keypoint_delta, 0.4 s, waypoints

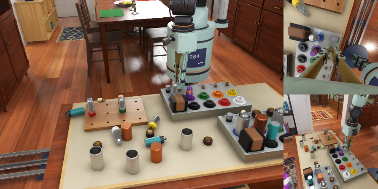R 153 523 962, 0 100 0, -24 0 97, 15. Base. Camera 617, -2 52 86, 100 3 0

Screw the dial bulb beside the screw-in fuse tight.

R499501499482500509522500495 B500500500
